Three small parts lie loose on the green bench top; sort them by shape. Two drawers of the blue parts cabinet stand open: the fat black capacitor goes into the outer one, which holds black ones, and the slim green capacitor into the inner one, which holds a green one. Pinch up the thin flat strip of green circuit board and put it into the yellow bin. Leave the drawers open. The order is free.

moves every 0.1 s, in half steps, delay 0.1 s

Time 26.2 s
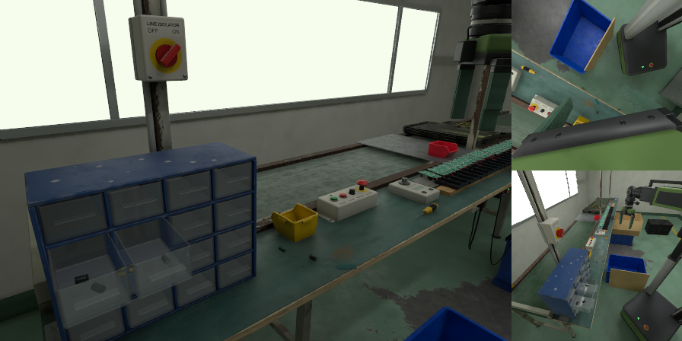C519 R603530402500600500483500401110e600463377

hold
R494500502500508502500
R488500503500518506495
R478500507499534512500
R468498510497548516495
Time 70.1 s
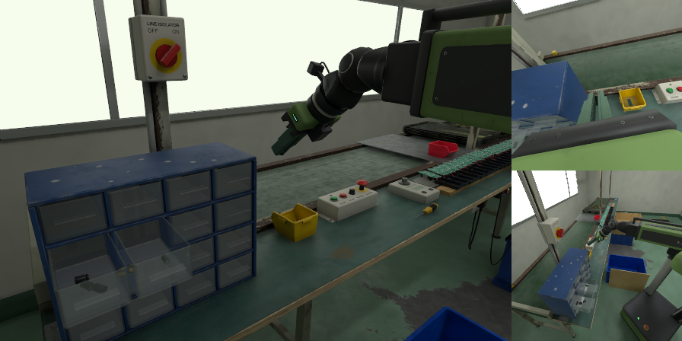C519 R512552427454569555577500564008e552506367

R467554369473478477500
R457546370477478477500
R446538375479478479500
R428528384485478485500
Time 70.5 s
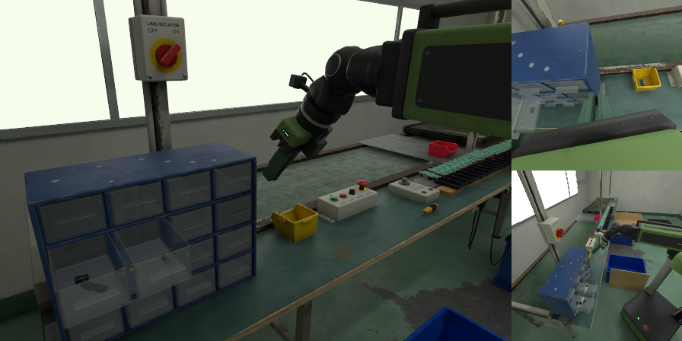C519 R506560406458581540569500573008e546506357

R414518392489478489500
R403510403494480494500
R393504411498480500500
R388498416500480504500
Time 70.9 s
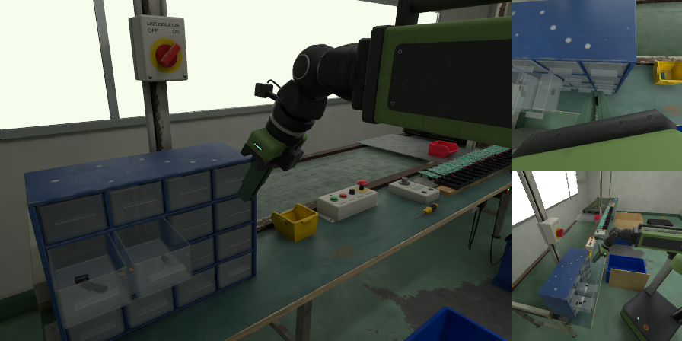C519 R493563389460586531560499580008e535505348

R386496418500482504500
R386494420500484504500
R386494422500486504500
R392498431
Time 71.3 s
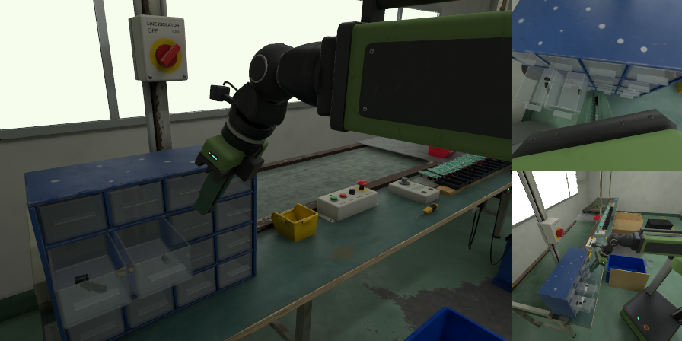C519 R475563376456585528552500585008e522506339

R403500443500496502500
R420502458498500500500
R434502469498502498500
R453500478
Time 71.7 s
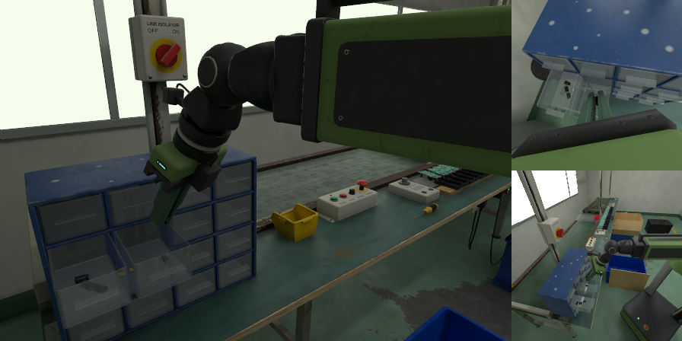C519 R460563367454585526550500586008e510506333

R469500488
hold
R494500498
hold
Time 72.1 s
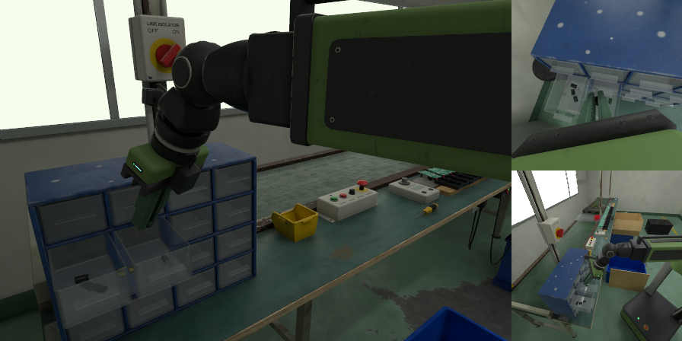C519 R455563365455585526551500586008e504506331

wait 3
R500510500e498510498
R500526500e498526498
R500548500e496542500
R500564500e494554502
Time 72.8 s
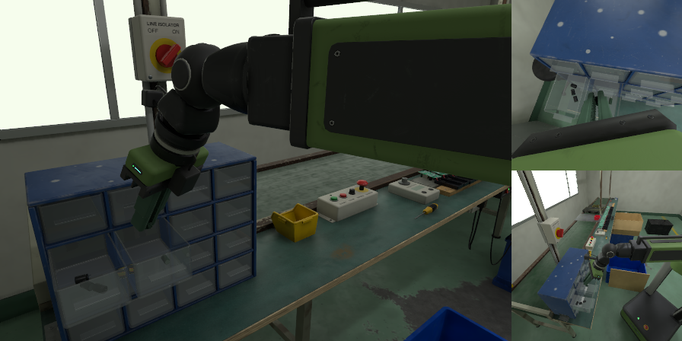C519 R455564365455585526551500586008e504507331

R500572500500502500500e490560503
R500572500e492560502
R500564500e498560498
R500548500e504552496
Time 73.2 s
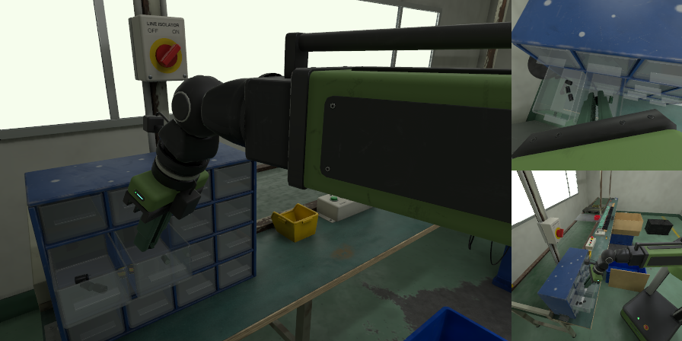C519 R455574365456586526551500586008e503516331

hold
hold
hold
hold
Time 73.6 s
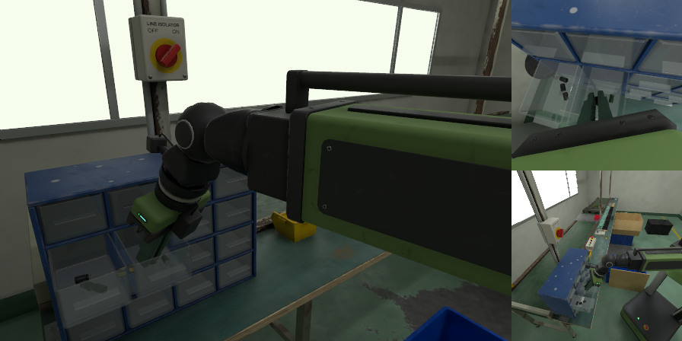C519 R455580365455585527552500586008e503523331

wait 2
R500504500
R500506500
R500508500
R500508500
R500508500
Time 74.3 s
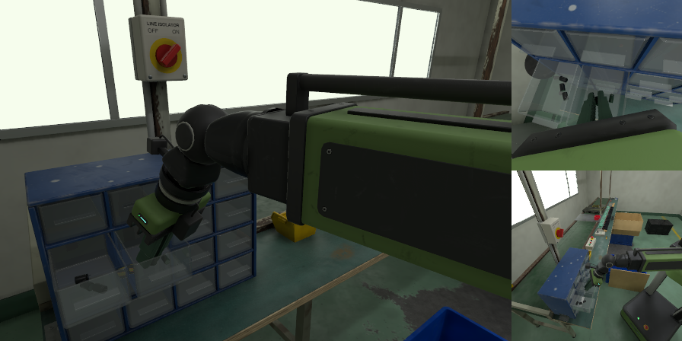C519 R455581365455585527552500586008e503523331

R500508500
hold
hold
hold
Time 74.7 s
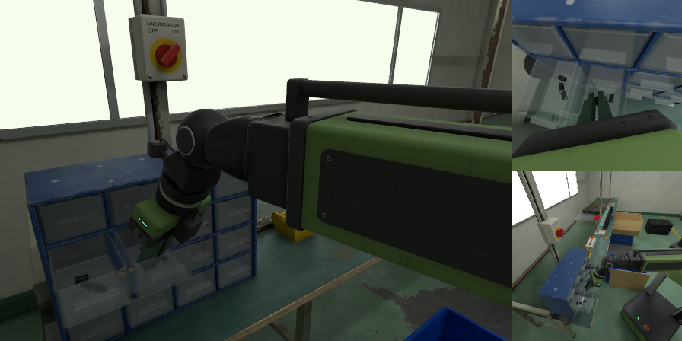C519 R455582365455585527552500586008e503525331

R498500500500500500510
R498500500500500500508
hold
R500500500
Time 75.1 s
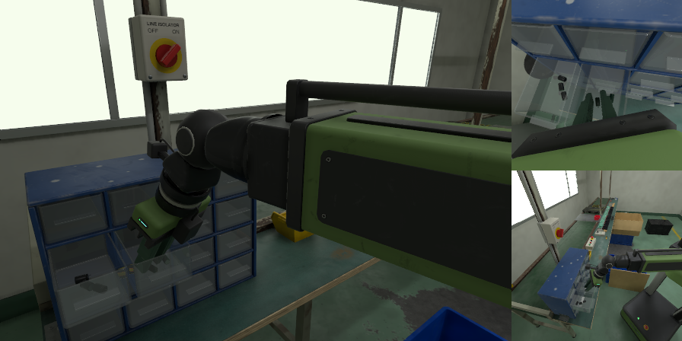C519 R454582365455585527552500586016e503525331

hold
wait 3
R500498500
R500490500e500490500
R500478500e500476500
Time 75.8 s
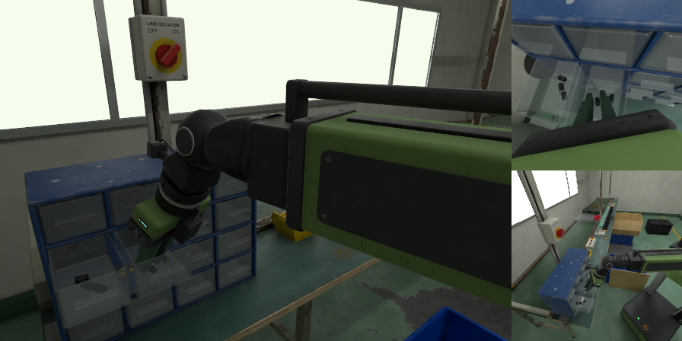C519 R455582365455585527552500586016e503525331

R500460500e500462500
R500444500e504450498
R500430500e508442496
R500426500e508440496
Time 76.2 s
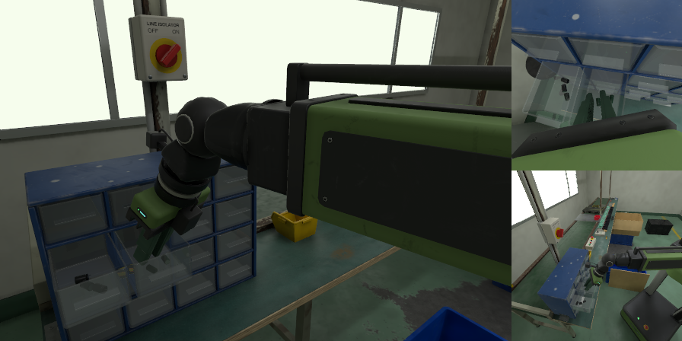C519 R455577365455585527552500586016e503520331

R500426500e506440496
R500432500e502440498
R500432500e500440500
R500432500e500440500
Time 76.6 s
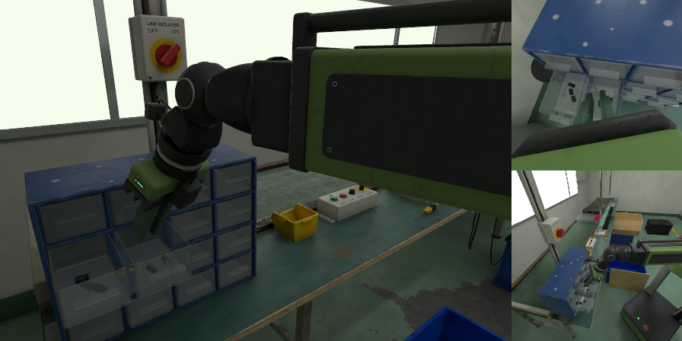C519 R455566365454584527552500586016e504510330

R500432500e500440500
R498432500e500440500
R498432500e500440500
R498434500e500440500
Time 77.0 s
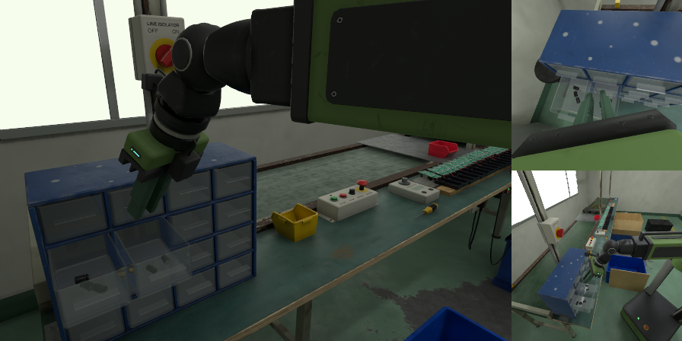C519 R455557365454585527552500586016e504500330

R500442500e494440504
R500456500e494452504
hold
hold
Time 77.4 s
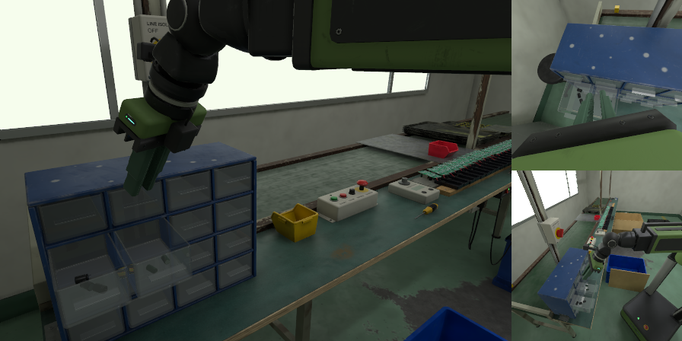C519 R454547365455585527552500586016e504490331

hold
hold
R511500489500500500530
R525500479500500500540
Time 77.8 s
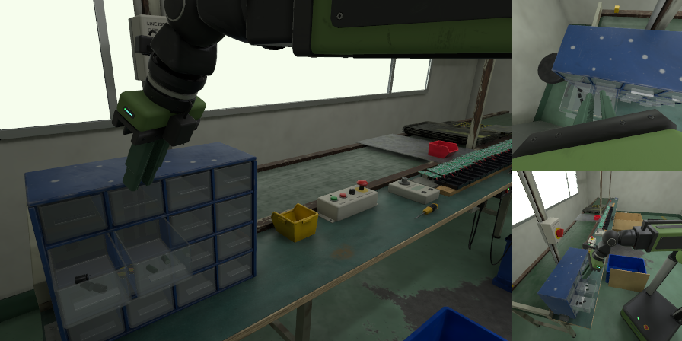C519 R455546365455585527552500586017e503489331

R533500472500500500540
R533500472500500500531
R523500481
hold
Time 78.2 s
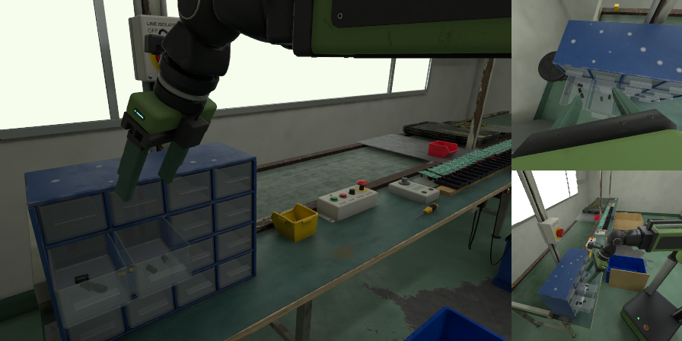C519 R459546361455585527552500586070e508489327

hold
hold
hold
hold
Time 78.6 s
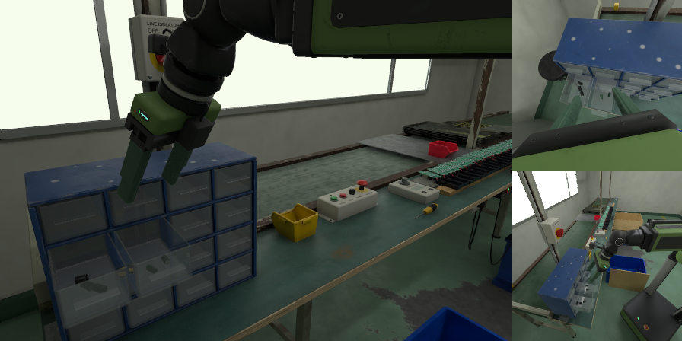C519 R460546360455585527552500586070e509489326

hold
hold
hold
hold
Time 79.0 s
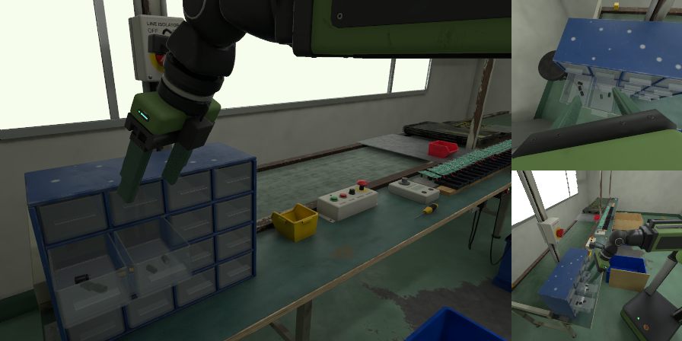C519 R460546360455585527552500586070e509489326

hold
hold
hold
hold
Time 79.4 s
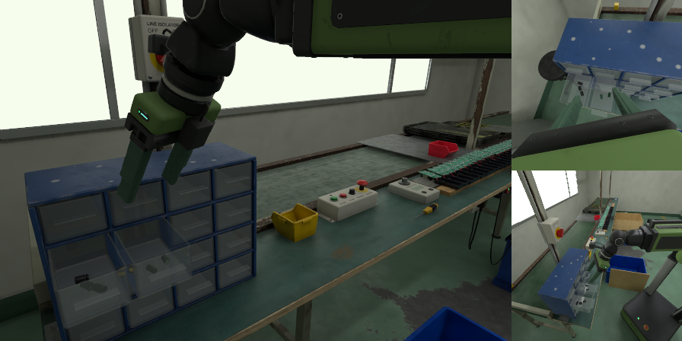C519 R460546360455585527552500586070e509489326

done
